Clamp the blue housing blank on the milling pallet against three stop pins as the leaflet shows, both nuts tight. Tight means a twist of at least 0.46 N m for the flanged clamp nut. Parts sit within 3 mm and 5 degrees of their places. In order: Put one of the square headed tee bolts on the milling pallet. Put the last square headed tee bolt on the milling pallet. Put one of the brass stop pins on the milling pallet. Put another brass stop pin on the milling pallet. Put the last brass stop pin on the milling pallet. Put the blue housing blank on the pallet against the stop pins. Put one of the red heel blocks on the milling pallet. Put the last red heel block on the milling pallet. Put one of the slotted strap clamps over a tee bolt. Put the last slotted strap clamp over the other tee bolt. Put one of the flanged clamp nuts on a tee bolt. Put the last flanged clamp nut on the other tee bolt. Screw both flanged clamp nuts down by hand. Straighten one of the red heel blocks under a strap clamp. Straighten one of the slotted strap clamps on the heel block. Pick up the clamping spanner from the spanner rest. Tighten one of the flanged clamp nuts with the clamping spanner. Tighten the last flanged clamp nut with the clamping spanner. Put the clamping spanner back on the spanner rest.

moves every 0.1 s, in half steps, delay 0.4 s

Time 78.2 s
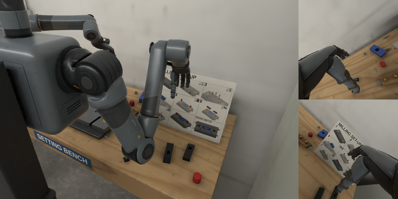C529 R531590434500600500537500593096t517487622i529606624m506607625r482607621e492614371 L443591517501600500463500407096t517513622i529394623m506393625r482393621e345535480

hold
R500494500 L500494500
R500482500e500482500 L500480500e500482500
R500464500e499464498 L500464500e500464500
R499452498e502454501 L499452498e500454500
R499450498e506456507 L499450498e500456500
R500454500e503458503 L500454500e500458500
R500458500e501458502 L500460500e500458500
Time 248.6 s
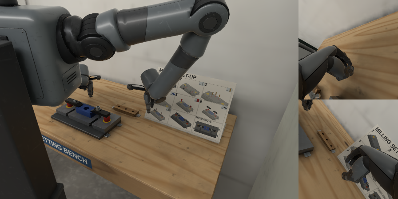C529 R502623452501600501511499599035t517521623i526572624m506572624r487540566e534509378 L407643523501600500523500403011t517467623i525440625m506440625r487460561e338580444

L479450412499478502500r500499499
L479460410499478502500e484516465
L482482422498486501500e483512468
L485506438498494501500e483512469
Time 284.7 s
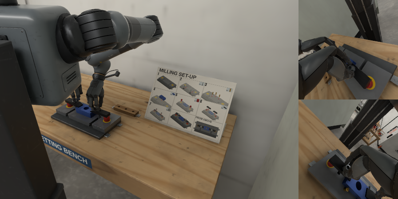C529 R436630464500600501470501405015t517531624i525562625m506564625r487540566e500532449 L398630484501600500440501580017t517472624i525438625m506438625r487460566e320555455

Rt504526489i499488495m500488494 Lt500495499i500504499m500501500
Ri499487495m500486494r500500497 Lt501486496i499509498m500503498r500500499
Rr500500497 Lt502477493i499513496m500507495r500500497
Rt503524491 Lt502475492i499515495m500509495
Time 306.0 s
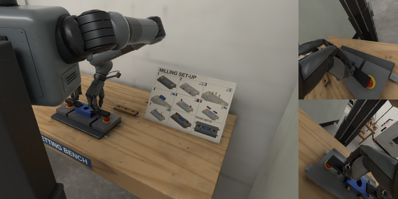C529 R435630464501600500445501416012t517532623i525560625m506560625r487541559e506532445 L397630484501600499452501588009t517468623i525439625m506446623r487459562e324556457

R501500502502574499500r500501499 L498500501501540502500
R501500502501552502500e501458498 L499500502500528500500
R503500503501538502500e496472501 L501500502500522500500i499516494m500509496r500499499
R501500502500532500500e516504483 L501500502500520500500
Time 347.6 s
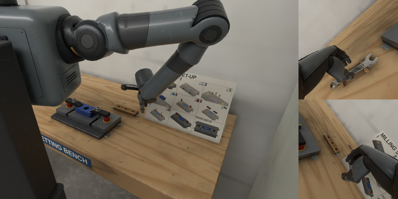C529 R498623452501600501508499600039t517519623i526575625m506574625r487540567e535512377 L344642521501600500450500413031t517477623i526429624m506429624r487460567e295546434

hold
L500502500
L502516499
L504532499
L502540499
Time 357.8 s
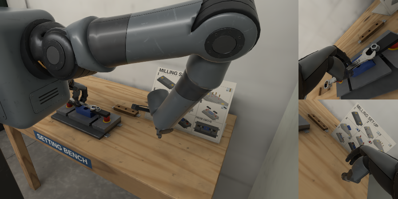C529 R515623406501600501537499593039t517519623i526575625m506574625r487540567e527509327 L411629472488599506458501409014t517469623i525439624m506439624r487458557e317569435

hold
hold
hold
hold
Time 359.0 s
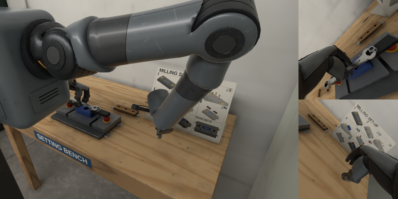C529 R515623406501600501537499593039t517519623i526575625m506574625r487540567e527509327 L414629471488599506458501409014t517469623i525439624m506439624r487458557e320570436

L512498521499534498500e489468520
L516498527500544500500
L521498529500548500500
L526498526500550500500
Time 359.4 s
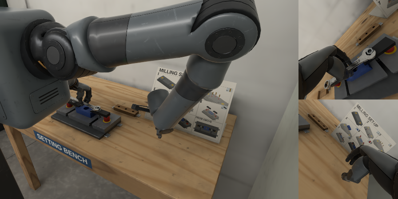C529 R515623406501600501537499593039t517519623i526575625m506574625r487540567e527509327 L416629472487599507453500412014t517469623i525439624m506439624r487458557e320570437

L527498523500550500500
L529498521499550498500
L530498519499548498500
L531498514500548500500e525456539
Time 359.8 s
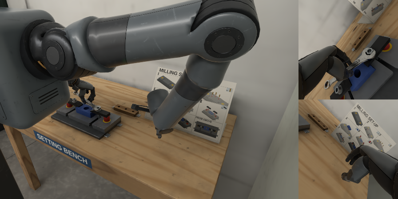C529 R515623406501600501537499593039t517519623i526575625m506574625r487540567e527509327 L420629477490599511427500431014t517469623i525439624m506439624r487458557e319562443

L534498511500550500500
L536498509500550500500
L535498505500548500500
L535498500500548500500
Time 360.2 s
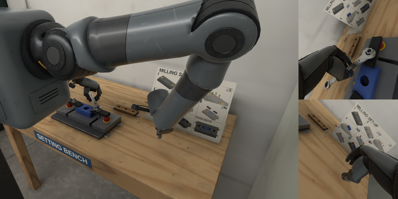C529 R515623406501600501537499593039t517519623i526575625m506574625r487540567e527509327 L427629482495599514407500463014t517469623i525439624m506439624r487458557e323554450

L534498497500548500500
L534498497500550500500
L533498493500550500500
L534496488500548500500
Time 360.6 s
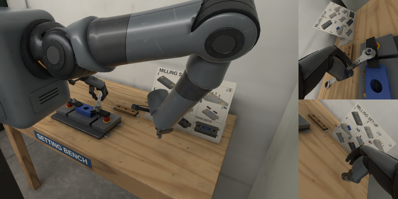C529 R515623406501600501537499593039t517519623i526575625m506574625r487540567e527509327 L435630484500599515400500500014t517469623i525439624m506439624r487458557e333543459

L532498483500550500500
L530498481500548500500
L524498483500540500500
L517498487500528500500
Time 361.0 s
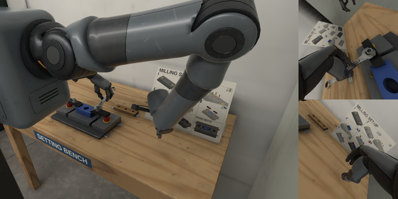C529 R515623406501600501537499593039t517519623i526575625m506574625r487540567e527509327 L442630482506599514407500536014t517469623i525439624m506439624r487458557e346537464

L508498492500514500500t502484495i499508498m500508496r500499499
hold
hold
hold
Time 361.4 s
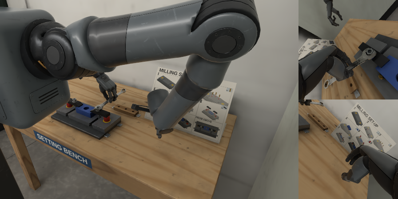C529 R515623406501600501537499593039t517519623i526575625m506574625r487540567e527509327 L448629479510599511423501564014t517469623i525439624m506439624r487458557e353543464

hold
L503500497500506500500
L506500492501514502500
L511498488501520502500
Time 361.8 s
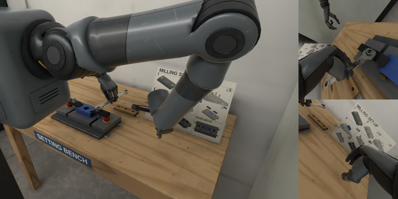C529 R515623406501600501537499593039t517519623i526575625m506574625r487540567e527509327 L449629478511599511426501567014t517469623i525439625m506439624r486457556e353543464

L513498486500524500500
L512498484500526500500
L512498484500526500500
L511498487500522500500e525498499
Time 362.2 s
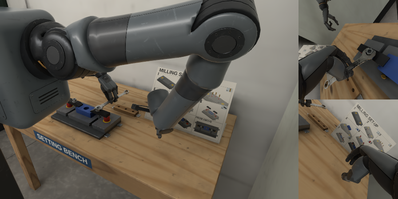C529 R515623406501600501537499593039t517519623i526575625m506574625r487540567e527509327 L450629477511599510430500572014t517469623i525439625m506439624r486457556e356544463

L507498490500516500500
L505498495500508500500
hold
hold
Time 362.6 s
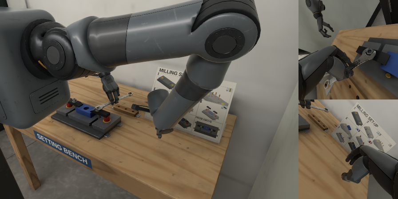C529 R515623406501600501537499593039t517519623i526575625m506574625r487540567e527509327 L453629474513599508446500584014t517469623i525439625m506439624r486457556e362546463

L501500496500506500500
L504500491500512500500
L506500486500518500500
L508498483500524500500
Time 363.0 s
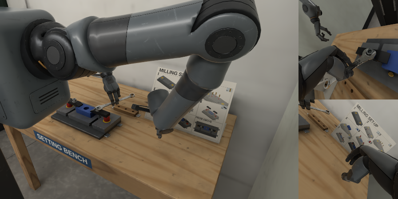C529 R515623406501600501537499593039t517519623i526575625m506574625r487540567e527509327 L453629473513599507450500587014t517469623i525439625m506439624r486457556e363546463

L509498481500528500500
L507498481500528500500
L506498484500522500500
L503498489500514500500
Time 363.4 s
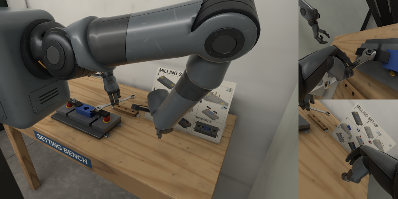C529 R515623406501600501537499593039t517519623i526575625m506574625r487540567e527509327 L454629471514599506460500592014t517469623i525439625m506439624r486457556e367547462

L502498493500508500500
hold
hold
L501500496500504500500
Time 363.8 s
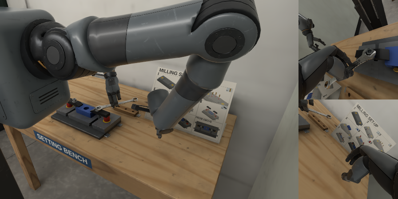C529 R515623406501600501537499593039t517519623i526575625m506574625r487540567e527509327 L456629468515599503477500597014t517469623i525439625m506439624r486457556e371548461

L502500491500510500500
L503498487500516500500
L503498482500520500500e520494498
L502498485502518499500
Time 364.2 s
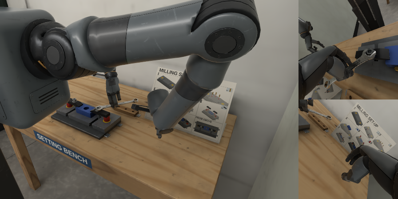C529 R515623406501600501537499593039t517519623i526575625m506574625r487540567e527509327 L456629467515599503480500598014t517469623i525439625m506439624r486457556e372548461

L501498487500514500500
L500498494500508500500
hold
hold
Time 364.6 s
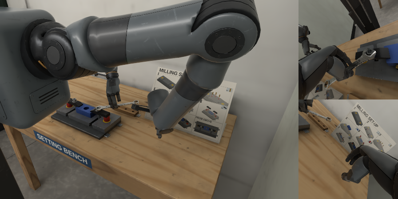C529 R515623406501600501537499593039t517519623i526575625m506574625r487540567e527509327 L456629464515599501492500600014t517469623i525439625m506439624r486457556e375547461

L500498494500504500500
L501498489500512500500
L500500485500518500500
L499500482500522500500
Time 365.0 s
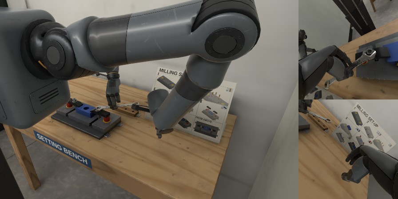C529 R515623406501600501537499593039t517519623i526575625m506574625r487540567e527509327 L457629463515599500498500600014t517469623i525439625m506439624r486457556e376547461

L499498482500520500500m500507497
L499498488500514500500
L500498492
hold
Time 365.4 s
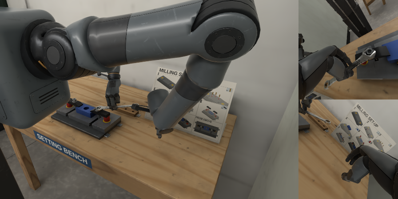C529 R515623407501600501537499593039t517519623i526575625m506574625r487540567e527509327 L457629461515599498510500600014t517470623i525439625m506439624r486457556e379548460

hold
L500500494500504500500
L499500490500510500500
L498498486500514500500
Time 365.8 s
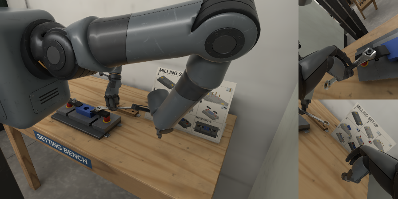C529 R515623407501600501537499593039t517519623i526575625m506574625r487540567e527509327 L456629459515599498516500599014t517470623i525439625m506439624r486457556e380548459

L496498485500516500500
L496500485500514500500
L496500487500510500500
hold
L498498492
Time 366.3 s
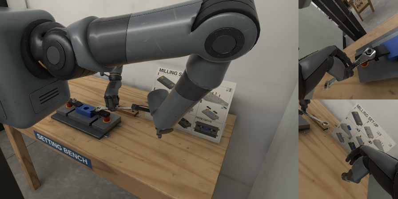C529 R515623407501600501537499593039t517519623i526575625m506574625r487540567e527509327 L456629458515599497524500597014t517470623i525439625m506439624r486457556e381548459

hold
hold
L499500498498498501500m500505498
L501500502498494501500
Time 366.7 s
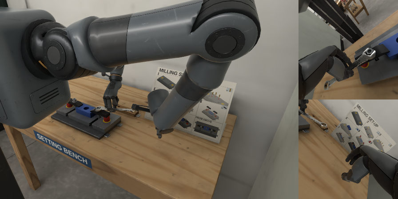C529 R515623407501600501537499593039t517519623i526575625m506574625r487540567e527509327 L456629456515599496530499595014t517470623i525439625m506440624r486457556e382548459

L501500504500492500500
L501498504500494500500
L501498504500496500500
L502500501
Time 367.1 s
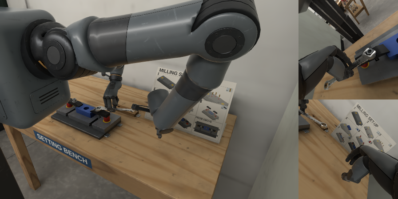C529 R515623406501600501537499593039t517519623i526575625m506574625r487540567e527509327 L456629457514599496528500596014t517470623i525439625m506439624r486457556e382548459

L504500501
L506498498
L506498500
L504498501
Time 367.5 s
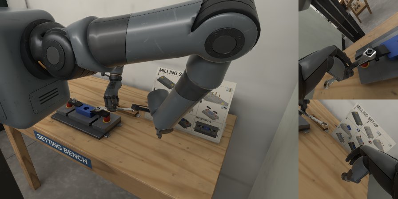C529 R515623406501600501537499593039t517519623i526575625m506574625r487540567e527509327 L456629457515599496525500597014t517470623i525439625m506439624r486457556e382548459

hold
hold
L508498500e514494498
L518496499
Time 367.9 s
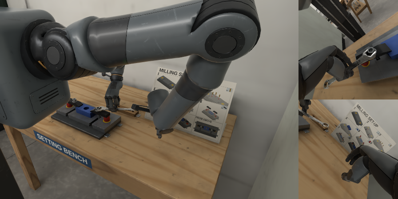C529 R515623406501600501537499593039t517519623i526575625m506574625r487540567e527509327 L458629457514599496525500597014t517470623i525439625m506439624r486457556e383548458

L518486499
L513476501
L506480500
hold
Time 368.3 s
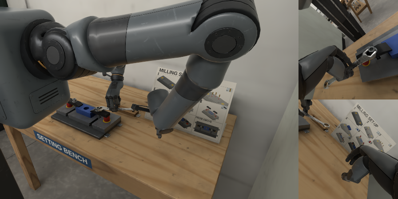C529 R515623406501600501536499593039t517519623i526575625m506574625r487540567e527509327 L459629457515599496525500597014t517470623i525439625m506439624r486457556e386548457

hold
L499498498
hold
hold
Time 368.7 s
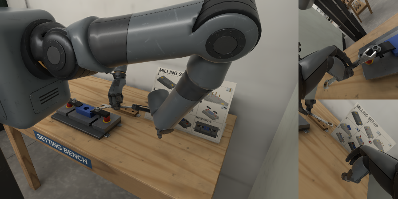C529 R515623406501600501537499593039t517519623i526575625m506574625r487540567e527509327 L461626458515599496525500597014t517470623i525439625m506439624r486457556e386546458

Le497516497
Le492534492
Le488544487
Le494544485
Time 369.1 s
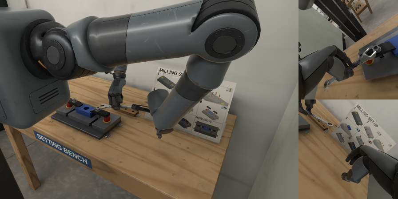C529 R515623406501600501537499593039t517519623i526575625m506574625r487540567e527509327 L461626457515599496525500597014t517470623i525439625m506439624r486457556e386546458

Le496536485
L499500498
L499500498
hold
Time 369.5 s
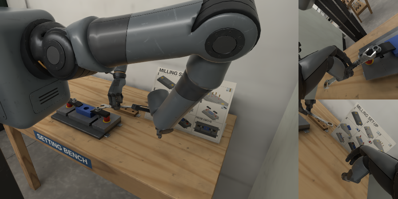C529 R515623406501600501537499593039t517519623i526575625m506574625r487540567e527509327 L461626457515599496525500597014t517470623i525439625m506439624r486457556e384555455

hold
L490498501500486500500
L480498502501470502500
L468498503501454502500
L459498501498442501500
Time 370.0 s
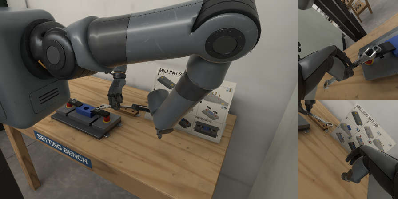C529 R515623406501600501537499593039t517519623i526575625m506574625r487540567e527509327 L461626457515599496525500597014t517470623i525439625m506439624r486457556e384557454

L455498502498436501500
L457496504499436502500
L459498501499436502500
L461498501498436501500
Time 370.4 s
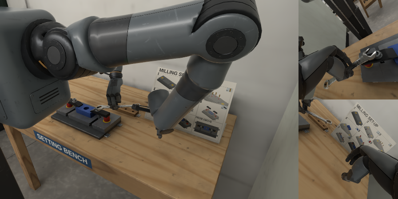C529 R516623406501600501537499593039t517519623i526575625m506574625r487540567e527509327 L456626458514599501499500600014t517470623i525439625m506439624r486457556e368561456

L461498501496438501500
L459498503496438501500
L457498504498438501500
L457498502498436501500
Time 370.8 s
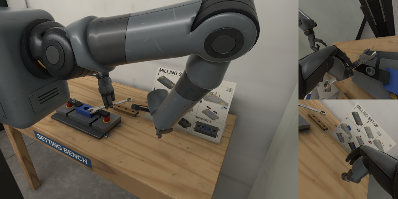C529 R515623406501600501536499593039t517519623i526575625m506574625r487540567e527509327 L447625459511599506452500587014t517470623i525439625m506439624r486457556e347564454

L459498501498436501500
L459498503498436501500
L459498503498436499500
L459498503498436499500
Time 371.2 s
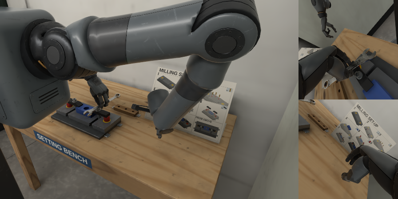C529 R515623406501600501537499593039t517519623i526575625m506574625r487540567e527509327 L438625460506599508417501555014t517470623i525439625m506439624r486457556e330564447

L459498503498436499500
L459498503498436499500
L459498503498436501500
L458500506498436501500
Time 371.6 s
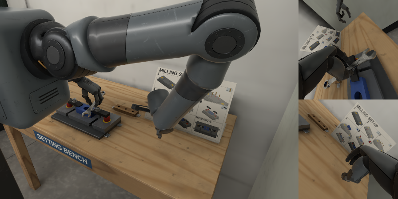C529 R515623406501600501537499593039t517519623i526575625m506574625r487540567e527509327 L429625460503600508401502510014t517470623i525439625m506439624r486457556e317567436

L458500506499436498500
L457500504499436498500
L457500504498436501500
L459498503498436501500
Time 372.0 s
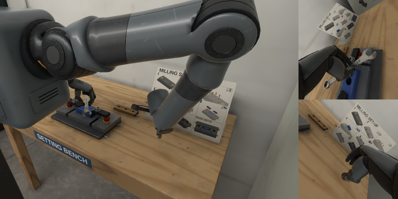C529 R515623406501600501537499593039t517519623i526575625m506574625r487540567e527509327 L420624461500600506407502463014t517470623i525439625m506439624r486457556e311575421

L459498503500436500500
L460500505500436500500e521530450
L459502503499436498500e527528457
L459500503499436498500e532530458
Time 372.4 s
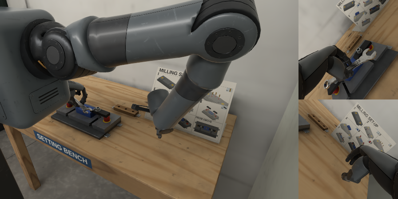C529 R515623406501600501537499593039t517519623i526575625m506574625r487540567e527509327 L410624462499600504436503424014t517470623i525439625m506439624r486457556e312583406

L457500504500436500500e537530462
L457500504500436500500e541526468
L459500503500436500500e544526473
L459500503500436500500e547524476
